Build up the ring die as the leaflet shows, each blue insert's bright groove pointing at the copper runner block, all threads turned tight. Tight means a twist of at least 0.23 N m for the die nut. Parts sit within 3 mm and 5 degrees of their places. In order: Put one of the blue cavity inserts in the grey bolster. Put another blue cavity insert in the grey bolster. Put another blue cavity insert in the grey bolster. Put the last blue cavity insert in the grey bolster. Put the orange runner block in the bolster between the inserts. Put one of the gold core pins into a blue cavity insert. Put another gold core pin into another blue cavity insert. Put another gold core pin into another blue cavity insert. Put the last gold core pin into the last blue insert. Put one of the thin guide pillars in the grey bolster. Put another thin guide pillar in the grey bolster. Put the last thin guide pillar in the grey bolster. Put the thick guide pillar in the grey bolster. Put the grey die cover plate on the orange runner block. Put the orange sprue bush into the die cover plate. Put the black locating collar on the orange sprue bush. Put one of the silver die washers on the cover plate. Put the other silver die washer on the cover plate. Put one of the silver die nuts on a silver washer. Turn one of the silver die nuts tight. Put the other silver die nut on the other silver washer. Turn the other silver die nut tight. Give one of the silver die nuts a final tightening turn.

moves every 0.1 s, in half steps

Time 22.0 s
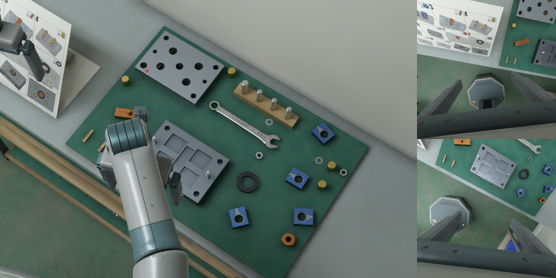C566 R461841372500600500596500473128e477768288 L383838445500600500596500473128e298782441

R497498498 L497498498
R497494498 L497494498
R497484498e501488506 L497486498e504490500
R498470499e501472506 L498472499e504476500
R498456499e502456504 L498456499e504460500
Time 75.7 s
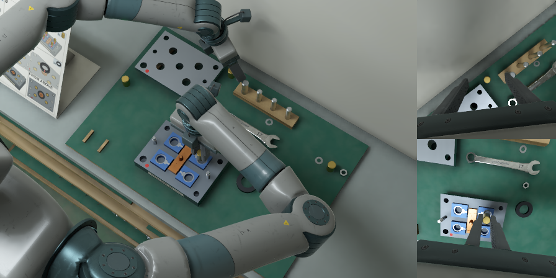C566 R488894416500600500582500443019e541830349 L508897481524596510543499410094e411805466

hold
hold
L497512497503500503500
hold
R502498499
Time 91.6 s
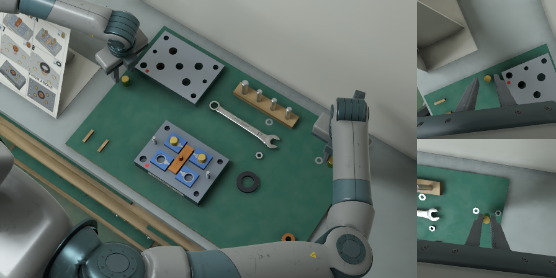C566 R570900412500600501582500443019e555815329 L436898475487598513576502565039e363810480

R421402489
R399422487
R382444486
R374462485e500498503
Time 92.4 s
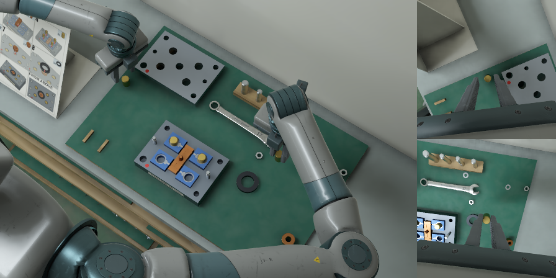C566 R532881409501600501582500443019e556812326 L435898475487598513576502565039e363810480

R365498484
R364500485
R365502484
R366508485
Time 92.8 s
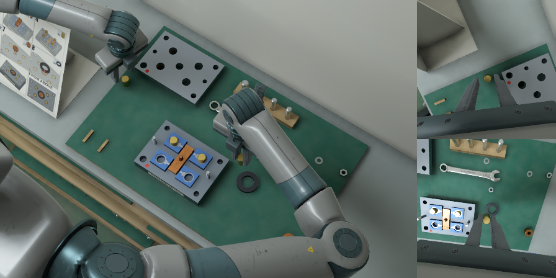C566 R510881407501600500582500443019e553818333 L435898475487598513576502565039e363810480

R368514484
R374526485
R379542485e455552555
R402554487
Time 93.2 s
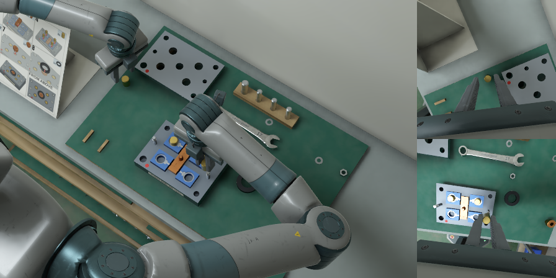C566 R489885405500600500582500443019e546826343 L435898475487598513576502565039e363810480

R433558491
R464548494
R486528496
hold
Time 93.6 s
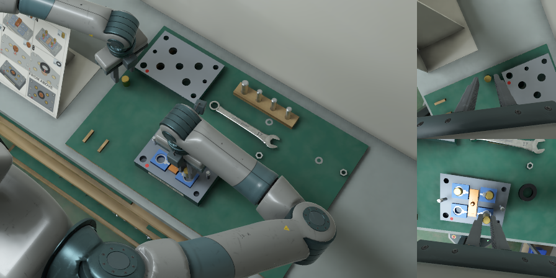C566 R480894404500600500582500443019e541832346 L435898475487598513576502565039e363810480

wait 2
R499498498
hold
R499502498
R499510498
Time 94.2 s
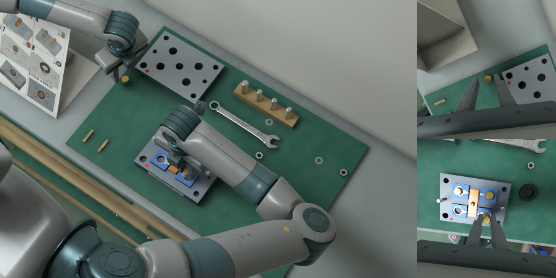C566 R480894404500600500582500443019e541832346 L435898475487598513576502565039e363810480

R499520498
R499524496
R499528496
R499530498
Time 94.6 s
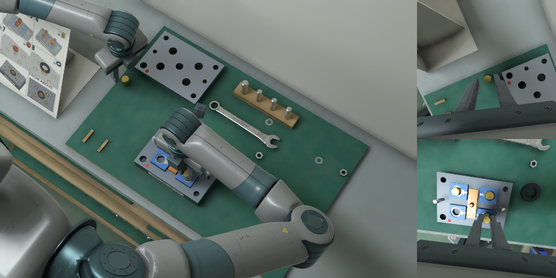C566 R480898404500600500582500443019e540834344 L435898475487598513576502565039e363810480

R499526498
R499516498
hold
hold
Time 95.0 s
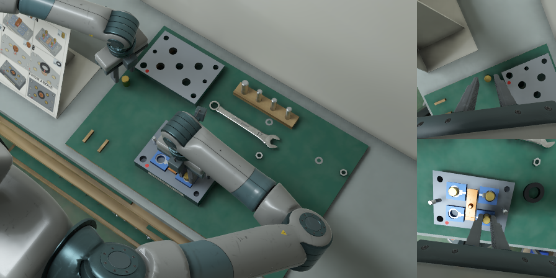C566 R480902404500600500582500443019e540836344 L435898475487598513576502565039e363810480

R499500498500500500513 L500516500502500499500
R499496498 L501534502
R500474500 L500544500
R505448503 L500542500
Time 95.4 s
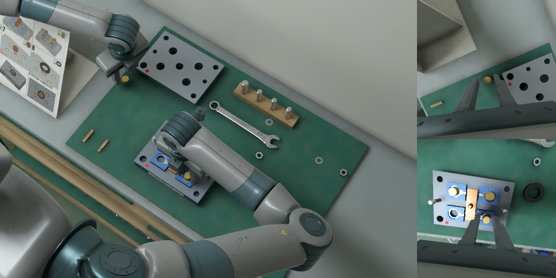C566 R480901404500600500582500443032e540835344 L436903475487598513576501565039e363813479

R524424517 L500528500
R547418532
R573432548e530438511
R592454562
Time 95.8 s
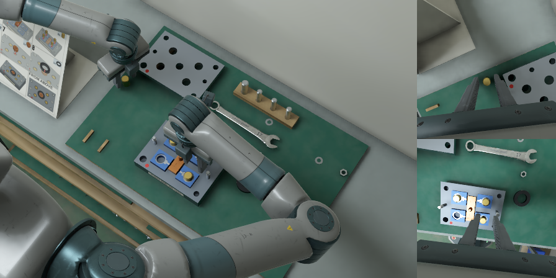C566 R486889408500600500582500443032e544828346 L436907476487598513576501565039e364815479

R603474568
R605488571
R606494573
R606496573
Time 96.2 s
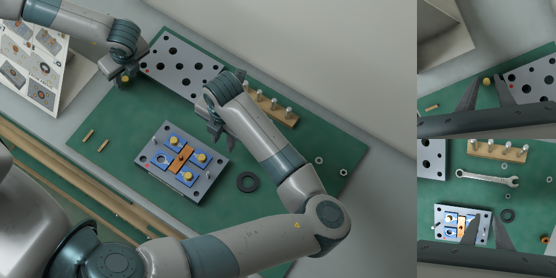C566 R504886420500600500582500443032e547821347 L436907476487598513576501565039e364815479

R606498573
R606498573
R606500573
R606500573e489476543
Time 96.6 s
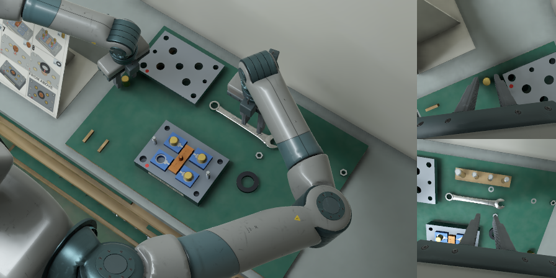C566 R523886433499600499582500443032e547817351 L436907476487598513576501565039e364815479

R606504573e484476550
R601508570
R583516556
R557524538
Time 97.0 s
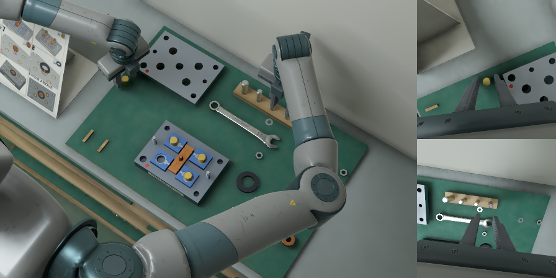C566 R540887444499600499582501443032e544814359 L436907476487598513576501565039e364815479

R532520520
hold
hold
hold
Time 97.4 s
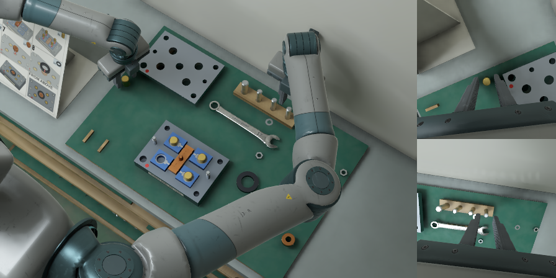C566 R544890447500600500582500443032e542814362 L436907476488598513576501565039e364815479

hold
L499498498502500499471
hold
hold
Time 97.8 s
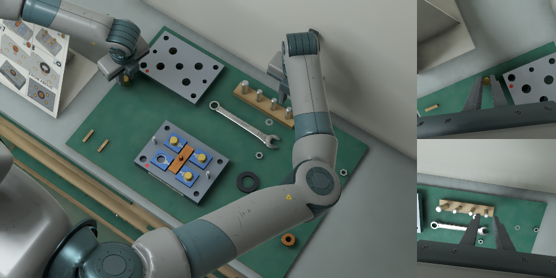C566 R544890447500600500582500443032e542814362 L436907476488598513576501565020e363815479

hold
hold
hold
L499482498
L499454496
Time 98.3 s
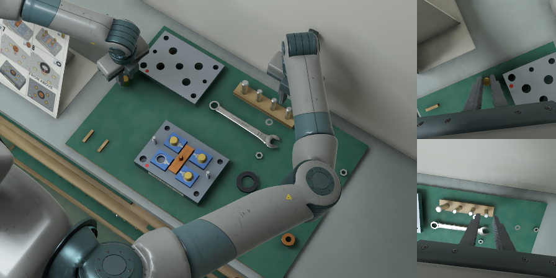C566 R544890447500600500582500443032e542814362 L436906476488598514576500565019e363814479

L504420486
R499496498 L511392470
L522386445
L535400420498500501500e550458508
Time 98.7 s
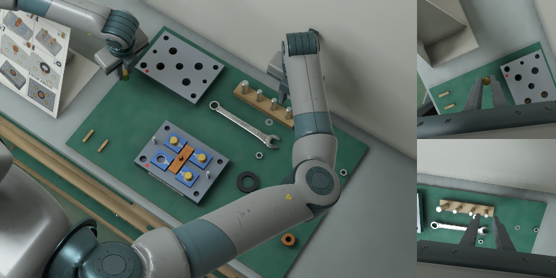C566 R544890447500600500582500443032e542814362 L438889470489598514576500565019e364808481

L546424395
L554448380
L557470371
L558484369
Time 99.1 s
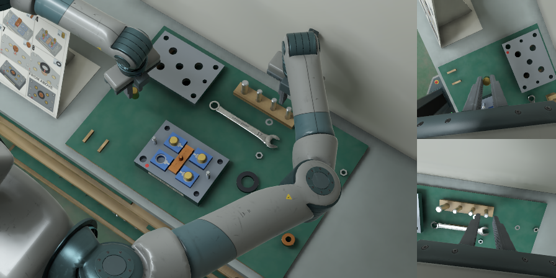C566 R544890447500600500582500443032e542814362 L447881450488598514576500565019e377805480

L557498368
L557508368
L554524370
L552542377
